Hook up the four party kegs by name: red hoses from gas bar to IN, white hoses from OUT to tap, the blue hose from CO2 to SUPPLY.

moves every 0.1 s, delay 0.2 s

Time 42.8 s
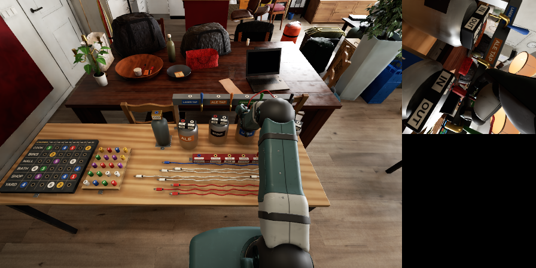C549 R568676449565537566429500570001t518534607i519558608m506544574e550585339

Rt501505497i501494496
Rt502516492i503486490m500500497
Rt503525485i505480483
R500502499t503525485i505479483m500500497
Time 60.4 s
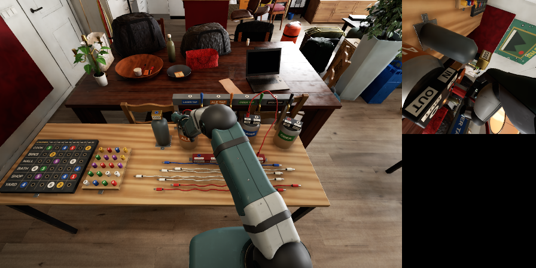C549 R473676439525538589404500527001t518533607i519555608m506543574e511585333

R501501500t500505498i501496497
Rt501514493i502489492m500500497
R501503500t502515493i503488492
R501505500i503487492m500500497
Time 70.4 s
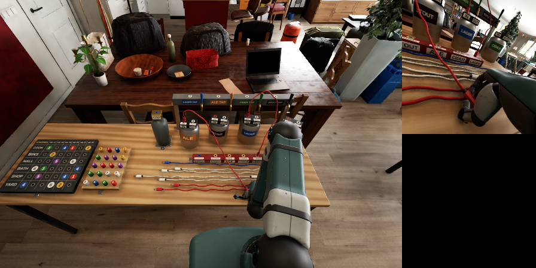C549 R562737351483594529558486580008t518528606i519559608m507544574e567610341

R500498500t502525486i504480485m500500497
R500494500t502523487i503482487m500500497
R500490500t503525486i503480488m500500497
R500487500m500500497
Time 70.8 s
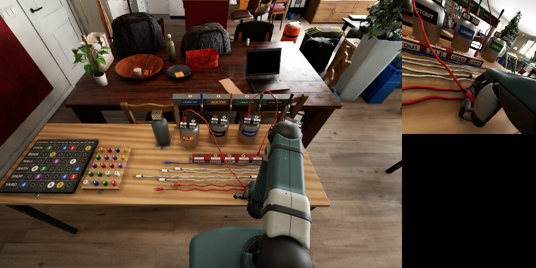C549 R562736351483594529558486580003t517533605i520556605m507545570e567609341

R500488500m500500497
R500492500t505523485i504479486m500500497
hold
Rm500500497
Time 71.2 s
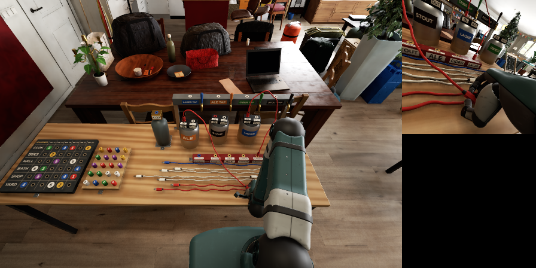C549 R562732351483594529558486580002t515534606i519557607m507545567e566604341

hold
hold
hold
hold
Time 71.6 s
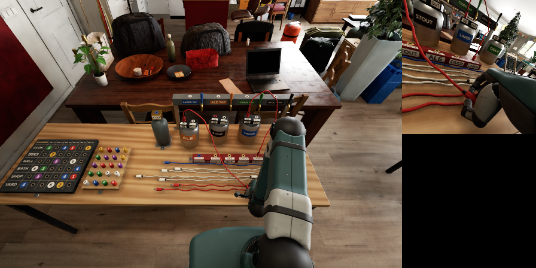C549 R562731351483594529558486580001t515534606i519557607m507545564e566604341

hold
hold
R500494500502502501500t507523484m500500499
R499488500504503503500
R497480504508505506500
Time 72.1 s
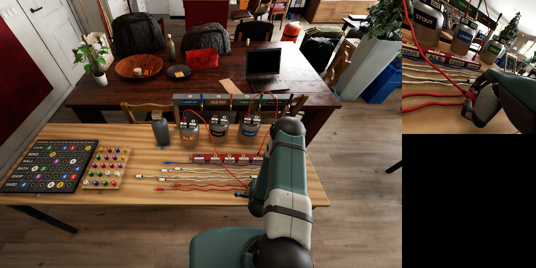C549 R562730351482593531560485579001t516534606i519557607m507545563e566604340

R494474509511507508500
R490472517513507511500
R485475523514505512500
R481478529515503513500
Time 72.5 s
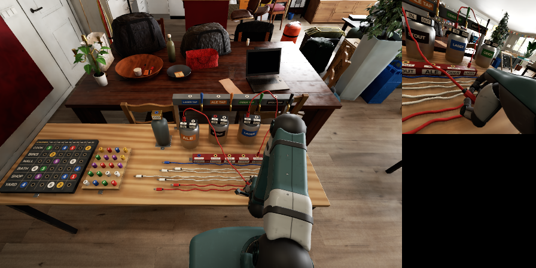C549 R560721355475586545568482571001t518535606i519558607m507545563e564599340

R480481533515502513500
R481485535514502514500
R482489536513502515500
R484493537513502515500
